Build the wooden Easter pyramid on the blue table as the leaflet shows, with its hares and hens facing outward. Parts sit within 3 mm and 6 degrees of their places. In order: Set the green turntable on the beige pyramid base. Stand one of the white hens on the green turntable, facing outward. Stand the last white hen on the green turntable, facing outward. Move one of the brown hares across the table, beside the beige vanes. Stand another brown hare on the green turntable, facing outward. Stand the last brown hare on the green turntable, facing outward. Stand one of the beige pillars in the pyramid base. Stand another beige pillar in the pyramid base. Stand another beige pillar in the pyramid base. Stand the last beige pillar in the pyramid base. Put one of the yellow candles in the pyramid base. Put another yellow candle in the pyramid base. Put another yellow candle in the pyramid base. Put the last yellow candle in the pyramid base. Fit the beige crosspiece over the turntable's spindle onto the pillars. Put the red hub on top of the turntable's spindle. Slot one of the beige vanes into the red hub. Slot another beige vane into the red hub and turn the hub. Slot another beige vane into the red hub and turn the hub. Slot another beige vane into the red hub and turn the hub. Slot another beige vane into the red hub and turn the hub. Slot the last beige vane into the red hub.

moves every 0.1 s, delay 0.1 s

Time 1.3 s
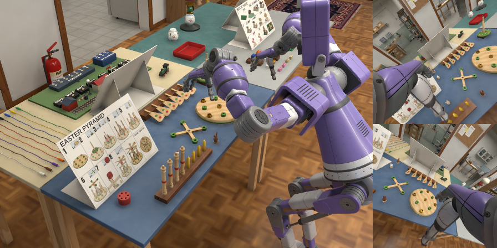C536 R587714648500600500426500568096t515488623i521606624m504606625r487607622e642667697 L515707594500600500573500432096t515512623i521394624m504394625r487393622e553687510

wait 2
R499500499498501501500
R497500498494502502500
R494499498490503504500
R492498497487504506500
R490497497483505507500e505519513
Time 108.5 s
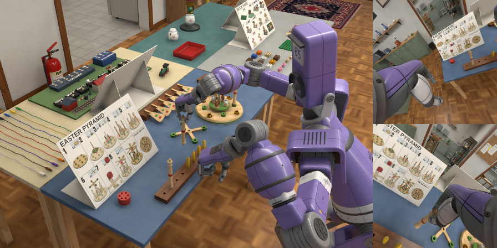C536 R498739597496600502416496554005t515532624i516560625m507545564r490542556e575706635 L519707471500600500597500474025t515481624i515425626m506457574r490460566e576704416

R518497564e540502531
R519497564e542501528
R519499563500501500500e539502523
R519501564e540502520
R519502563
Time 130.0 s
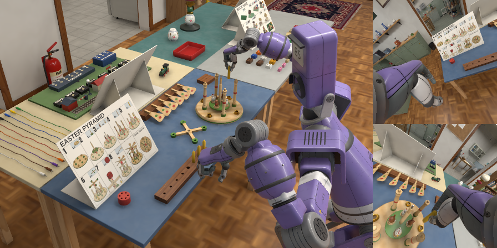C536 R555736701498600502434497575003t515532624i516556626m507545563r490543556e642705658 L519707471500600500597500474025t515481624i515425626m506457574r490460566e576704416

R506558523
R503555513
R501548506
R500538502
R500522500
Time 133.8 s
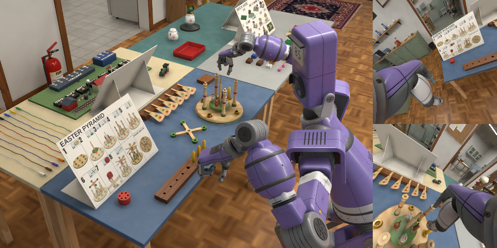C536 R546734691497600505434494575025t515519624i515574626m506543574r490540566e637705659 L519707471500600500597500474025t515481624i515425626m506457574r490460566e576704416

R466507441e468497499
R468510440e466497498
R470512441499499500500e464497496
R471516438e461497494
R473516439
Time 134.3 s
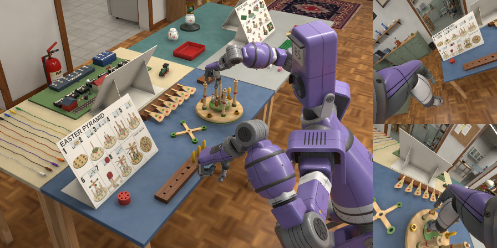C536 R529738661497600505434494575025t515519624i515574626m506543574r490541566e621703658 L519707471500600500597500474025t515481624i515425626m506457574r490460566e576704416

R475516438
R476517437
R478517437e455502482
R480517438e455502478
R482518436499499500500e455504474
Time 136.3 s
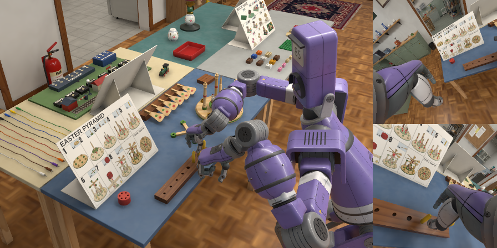C536 R509768581498600503432496573019t515523624i515570626m506543574r490541566e567714625 L519707471500600500597500474025t515481624i515425626m506457574r490460566e576704416

R500518501
R500511500t500504500i500494500
R500505500t500504500i500494500
Rt500504500i500494500
Rt500504500i501494500
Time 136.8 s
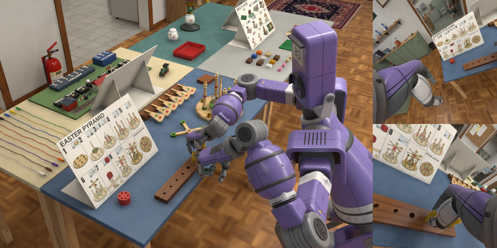C536 R509775581497600502432496573009t515528624i516561626m506543574r490541566e568718625 L519707471500600500597500474025t515481624i515425626m506457574r490460566e576704416

R500500500t500504500i501494500
Rt500504500i501494500
Rt500502500i500496499
R500499500t500506498i501493497m500500498r500500498
R500490500t501509497i502491496m500500497r500500497e499491500
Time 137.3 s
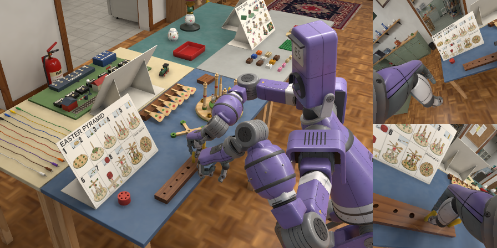C536 R509775581497600502432496573004t515531625i516556626m506543574r490541566e568718625 L519707471500600500597500474025t515481624i515425626m506457574r490460566e576704416

R499480501m500500497r500500497e499485501
R495473509501501500500t501510497i501491497m500500497r500500497
R492472519500502500500m500500497r500500497
R488469535500503500500m500500497r500500497
R487466549500503500500
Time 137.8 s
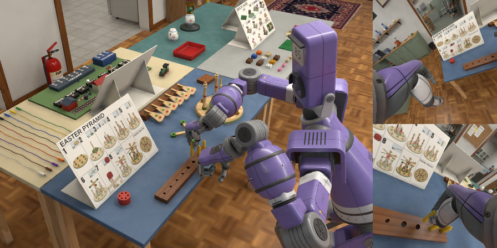C536 R506764586497600502433496574003t515532624i516556626m507543569r490541561e569712627 L519707471500600500597500474025t515481624i515425626m506457574r490460566e576704416

R489465558500503500500t501509498i502490497m500500497r500501497e522480525
R492468561500503500500e523483524
R495471563m500500497r500501498e526486524
R497474565500502500500e526489522
R500476565500503500500m500501498r500501499e525490519
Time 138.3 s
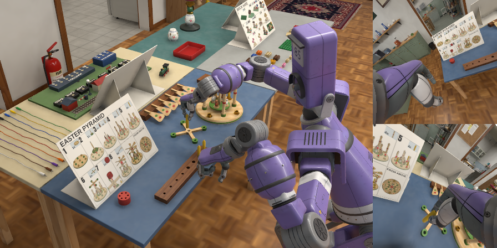C536 R502747617497600502436496577003t515532624i517556626m507543565r490542557e580704639 L519707471500600500597500474025t515481624i515425626m506457574r490460566e576704416

R503479566501503500500e524494517
R505480567501503501500e524494516
R507484567501503501500
R510487568500503500500
R512489569500503500500
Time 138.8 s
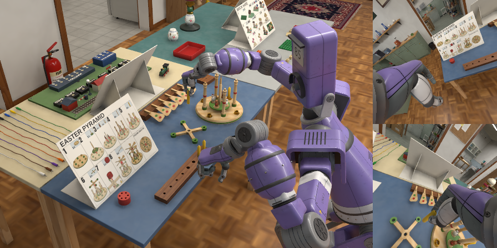C536 R504737651497600503441496580003t515532624i517556626m507544564r490543556e592700648 L519707471500600500597500474025t515481624i515425626m506457574r490460566e576704416

R515495567500503500500
R518500567501504500500e518500509
R521508566501504501500
R523516562501505501500
R525529555501506500500
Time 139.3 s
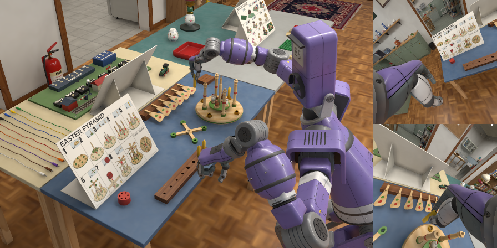C536 R512737685498600503446496584003t515532624i517556626m507544564r490543556e601701652 L519707471500600500597500474025t515481624i515425626m506457574r490460566e576704416

R524539545501506500500
R519548530501506500500
R515552518501506500500e509516503
R508544507500504500500
R504532502500503501500
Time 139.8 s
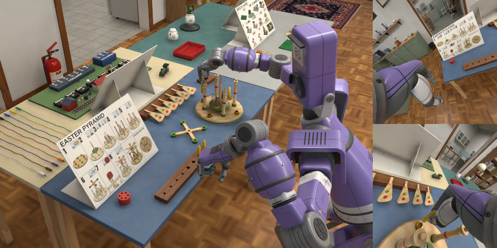C536 R523759703499600504455496589003t515532624i517556626m507544564r490543556e606709655 L519707471500600500597500474025t515481624i515425626m506457574r490460566e576704416

R500517500
R500506500
hold
hold
R500500500t503510498i501491497m500501499r500501499
R501502501
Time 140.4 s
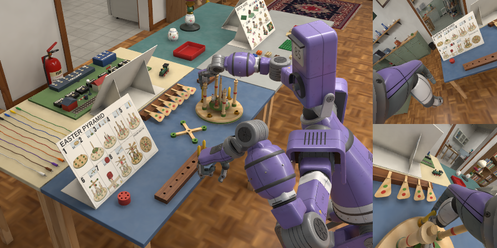C536 R523765703498600504456495590003t515532624i517556626m507544564r490543556e607712655 L519707471500600500597500474025t515481624i515425626m506457574r490460566e576704416

R502504501
R501505501
R500506500
R500506500t500509497
R500506500
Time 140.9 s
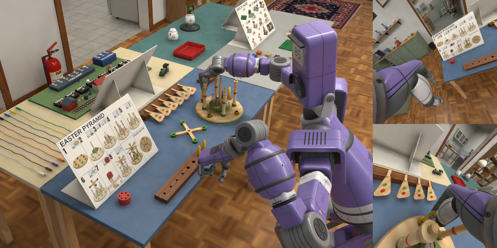C536 R523767703498600504456495590004t517532625i516556626m507545563r490544555e607713655 L519707471500600500597500474025t515481624i515425626m506457574r490460566e576704416

R500506500
R500507500
R500506500
R500505500
hold
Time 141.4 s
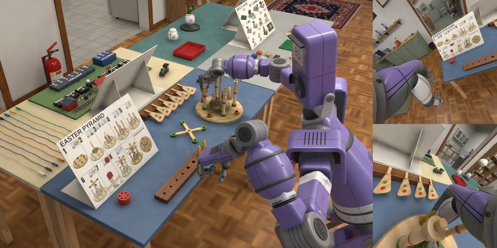C536 R523770703498600504456495590004t516532624i516556626m507545563r490544555e607714655 L519707471500600500597500474025t515481624i515425626m506457574r490460566e576704416

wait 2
R500501500t500506499i501494498
Rt500501500i500499500
Rt500499500i500501500
Rt500499500i500501500
Rt500498500i500502500
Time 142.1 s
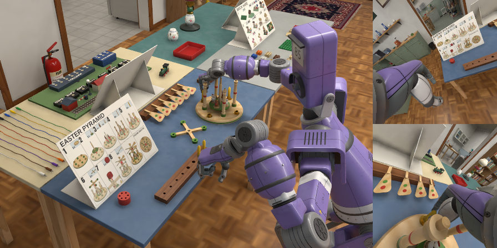C536 R523771703498600504456495590006t516531625i516557626m507545563r490544555e607714655 L519707471500600500597500474025t515481624i515425626m506457574r490460566e576704416

R500499500t500497500i499503500
R500489499t500493499i499510499m500499503r500499503
R501477498500498500500t499489499i499514499m500499504r500497506
R504465496500492500500t499490500i499513500m500499507r500497506
R507458492500484500500t500495500m500500504r500498506
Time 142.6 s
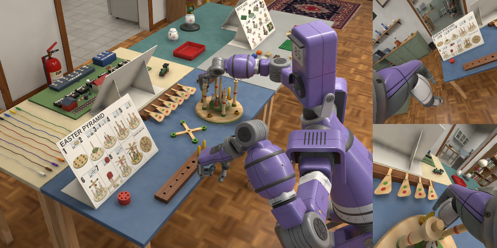C536 R523767703498600504455495589018t516523624i515567625m507545566r490542559e608713655 L519707471500600500597500474025t515481624i515425626m506457574r490460566e576704416

R511452481500479500500t500500501i500503500m500500506r500500504e530482508
R512449468499477500500t500501500m500499504r500500503
R510455455499477499500
R506462445499478499500m500500501r500500501
R500473437500480499500
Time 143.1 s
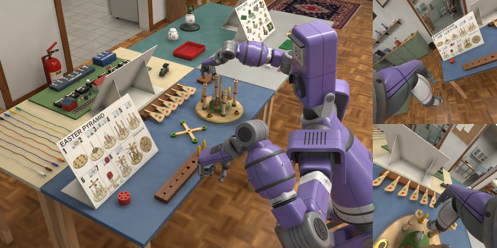C536 R528744691496600503428495569025t515519624i515575626m507543573r490540565e621706658 L519707471500600500597500474025t515481624i515425626m506457574r490460566e576704416

R496480432499482500500
R493489429499483500500e497495500
R490496431499485499500e491496500
R488503430499485499500e484497499
R486507429499485499500e478498497
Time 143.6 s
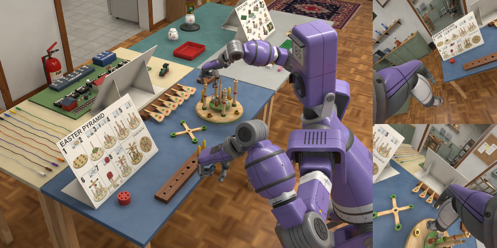C536 R526735657496600503410495544025t515519624i515575626m507544574r490540566e623703659 L519707471500600500597500474025t515481624i515425626m506457574r490460566e576704416

R486510432499486500500e475500495
R486514432499486500500e471500494
R487518434499486500500e469503492
R487521434499485500500e465504489
R488525437500484500500e466506488
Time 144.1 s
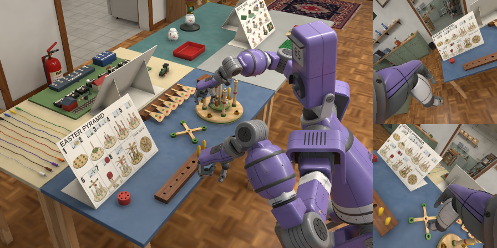C536 R519741622496600501402496519025t515519624i515575626m507544574r490540566e610703656 L519707471500600500597500474025t515481624i515425626m506457574r490460566e576704416

R489529440500483500500
R493534448499481500500
R497536458499480500500
R499532475499483500500
R500523489500488500500
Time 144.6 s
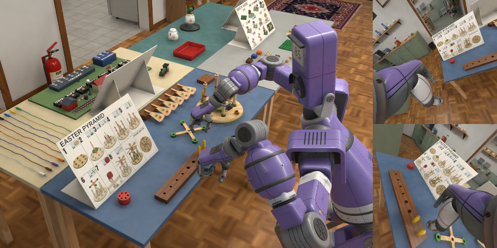C536 R515756593496600500401496488025t515519624i515575626m507544574r490540566e595710650 L519707471500600500597500474025t515481624i515425626m506457574r490460566e576704416

R500514497
hold
hold
hold
hold
R499511501t500502500i500497500
